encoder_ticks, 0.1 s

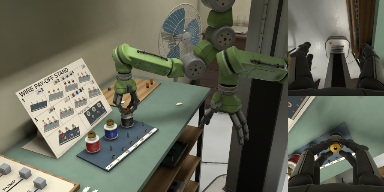R joints 36 -8 40 80 58 -145 -136, 399 -427 96, 0 0 -100, -93 37 0, 16, tips 18 -16 147, 18 16 147, -18 16 146, -18 -16 147. L joints -28 -42 96 53 128 137 -114, 388 35 171, 0 0 -100, 0 -100 0, 126, tips 18 74 147, 18 -74 147, -18 -74 147, -18 74 147. Torso joints 754. Base. Camera 1205 430 748, -65 -61 -45, -67 74 -3
2458,1953,2500,2961,2712,395,496,16,18,-16,147,18,16,147,-18,16,146,-18,-16,147,1731,1569,3144,2652,3507,3606,752,126,18,74,147,18,-74,147,-18,-74,147,-18,74,147,754,0,0,2048

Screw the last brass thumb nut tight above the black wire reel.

2458,1962,2486,2971,2722,382,391,16,18,-16,147,18,17,147,-18,16,147,-18,-16,147,1731,1569,3144,2653,3507,3607,752,126,18,74,147,18,-74,147,-18,-74,147,-18,74,147,754,0,0,2048
